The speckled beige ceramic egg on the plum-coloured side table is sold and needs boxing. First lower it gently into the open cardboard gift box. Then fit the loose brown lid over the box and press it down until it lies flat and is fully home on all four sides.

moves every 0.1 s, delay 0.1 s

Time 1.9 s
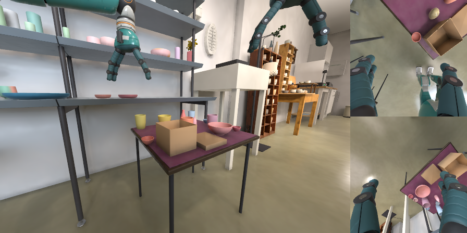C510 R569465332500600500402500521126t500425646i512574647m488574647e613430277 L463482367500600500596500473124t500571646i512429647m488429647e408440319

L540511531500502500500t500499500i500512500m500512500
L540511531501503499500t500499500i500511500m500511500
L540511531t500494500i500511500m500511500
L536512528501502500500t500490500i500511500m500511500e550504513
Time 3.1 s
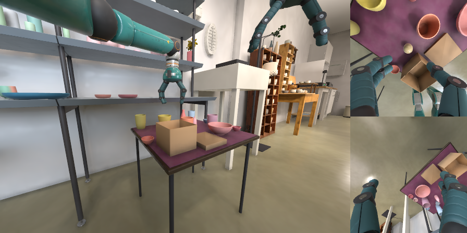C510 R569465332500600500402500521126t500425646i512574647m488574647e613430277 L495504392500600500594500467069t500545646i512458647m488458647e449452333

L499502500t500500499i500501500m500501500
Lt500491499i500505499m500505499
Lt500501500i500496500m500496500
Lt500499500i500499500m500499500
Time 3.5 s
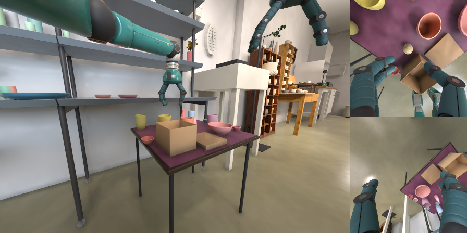C510 R569465332500600500402500521126t500425646i512574647m488574647e613430277 L495505392500600500594500467058t500539645i512463646m488463646e449452333

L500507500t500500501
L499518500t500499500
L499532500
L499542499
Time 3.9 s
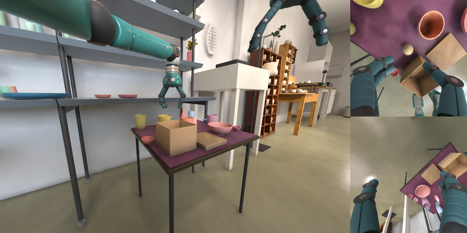C510 R569465332500600500402500521126t500425646i512574647m488574647e613430277 L495513392500600500595500467060t500539645i512462646m488462646e448456334

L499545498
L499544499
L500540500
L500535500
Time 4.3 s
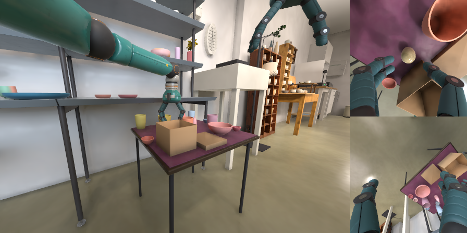C510 R569465332500600500402500521126t500425646i512574647m488574647e613430277 L494532392500600500594500467060t500539645i512462646m488462646e447465334

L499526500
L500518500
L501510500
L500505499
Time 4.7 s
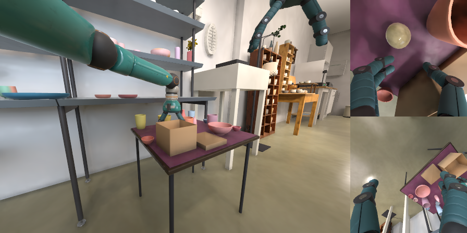C510 R569465332500600500402500521126t500425646i512574647m488574647e613430277 L495540391500600500594500467060t500539645i512462646m488462646e448470334

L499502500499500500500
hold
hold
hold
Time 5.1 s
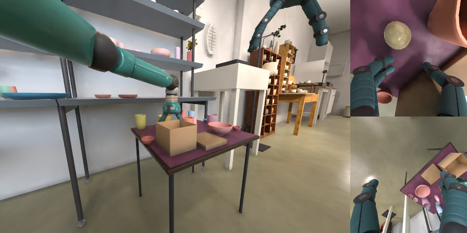C510 R569465332500600500402500521126t500425646i512574647m488574647e613430277 L494541392500600499594500467060t500539645i512462646m488462646e448470334

L500486500501503500500
L500473501502507499500
L500465504503510498500
L499467508503512498500
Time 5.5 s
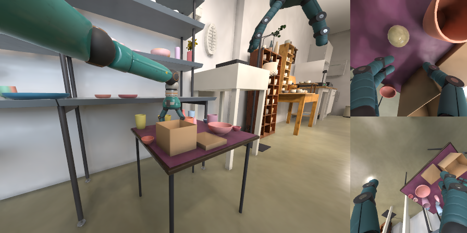C510 R569465332500600500402500521126t500425646i512574647m488574647e613430277 L494531392501600502591500459060t500539645i512462646m488462646e445465334

L499477514503514498500
L499489520504515497500
L499499523504516497500
L499505523504516498500
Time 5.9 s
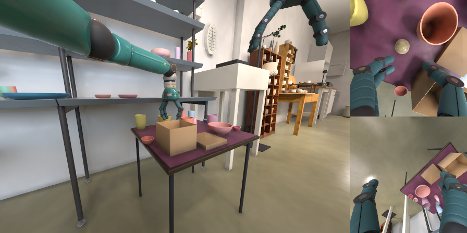C510 R569465332500600500402500521126t500425646i512574647m488574647e613430277 L494525401507600507578499438060t500539645i512462646m488462646e448464334

L499513519504513498500
L500521514503510498500
L500526508502507499500
L502527503502505499500
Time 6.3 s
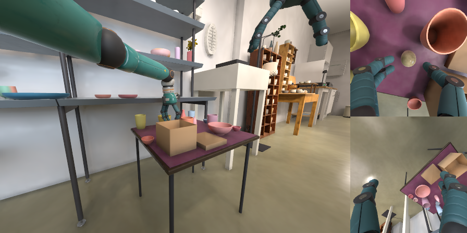C510 R569465332500600500402500521126t500425646i512574647m488574647e613430277 L494534406510599509569500427060t500539645i512462646m488462646e455470334

L501521501
L501514501
L501508501
L500504501
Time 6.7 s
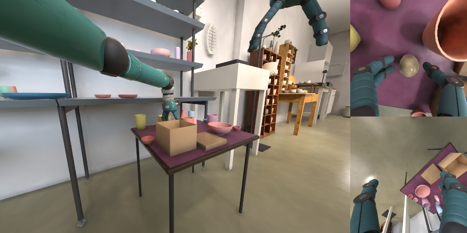C510 R569465332500600500402500521126t500425646i512574647m488574647e613430277 L494540407511599510568500426060t500539645i512462646m488462646e456474334

hold
hold
L500502499499500501500t500497500i500503500m500503500
L500503499
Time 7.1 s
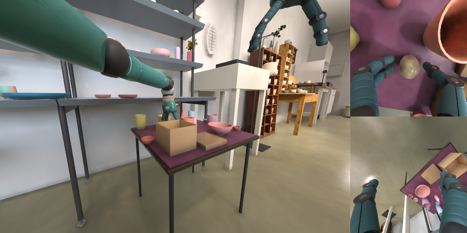C510 R569465332500600500402500521126t500425646i512574647m488574647e613430277 L494540407510599510568500427059t500539645i512462646m488462646e457475333

L500503500i500503500m500503500
Lt500495500i500505500m500505500
Li500505500m500505500
Lt500495500i500505500m500505500
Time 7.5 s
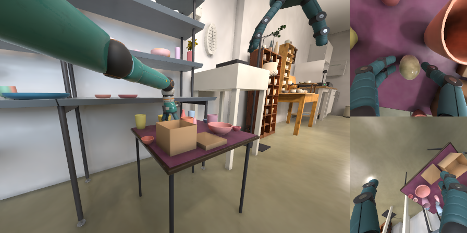C510 R569465332500600500402500521126t500425646i512574647m488574647e613430277 L494541407510599509568500426049t500534645i512467647m488467647e458475333

Lt500495500i500505500m500505500
Lt500495500i500505500m500505500
Lt500495500i500505500m500505500
Lt500495500i500505500m500505500
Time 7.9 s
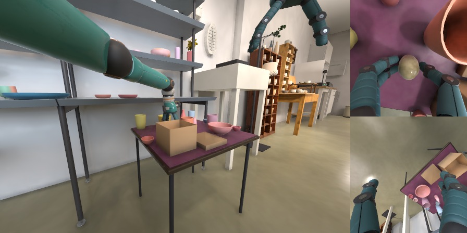C510 R569465332500600500402500521126t500425646i512574647m488574647e613430277 L494541407510599509568500426038t500528645i512473647m488473647e458475333

Lt500495500i500505500m500505500
Lt500499500i500501500m500501500
Lt500494498i500504499m500504499
Lt500489497i500508498m500507498
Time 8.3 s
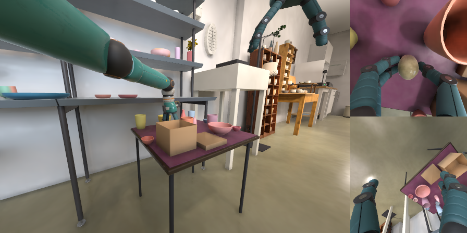C510 R569465332500600500402500521126t500425646i512574647m488574647e613430277 L494541407510599509568500426036t500527646i512474647m488474647e458475333

Lt500486496i500510497m500510497
L500498499i500510497
L500488499t500487496i500511497m500511497
L499475500
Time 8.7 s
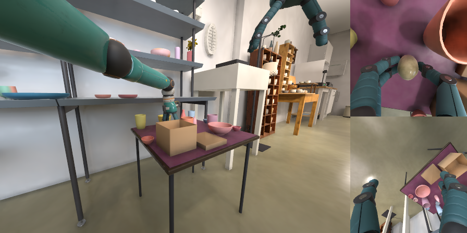C510 R569465332500600500402500521126t500425646i512574647m488574647e613430277 L494538406510599509568500426033t500525645i512475646m488475646e457474333

L499467500500497500500
L499464498500493500500
L499460496500492500500
L500458492500492500500
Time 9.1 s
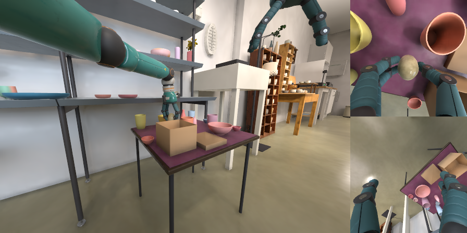C510 R569465332500600500402500521126t500425646i512574647m488574647e613430277 L494524406509599510573500432033t500525645i512475646m488475646e452465334

L503464484499491500500e480473498
L504474475499489500500
L504484468500488500500
L505490464500487500500
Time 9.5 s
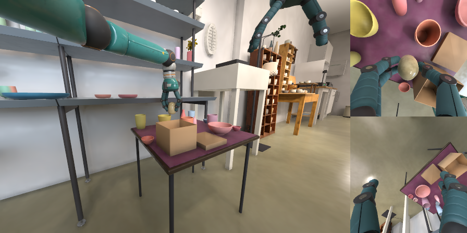C510 R569465332500600500402500521126t500425646i512574647m488574647e613430277 L495512396507599512583501444033t500525645i512475646m488475646e441455333

L507495458499486500500
L509499454499485500500
L509501451499485500500
L509501452499486500500
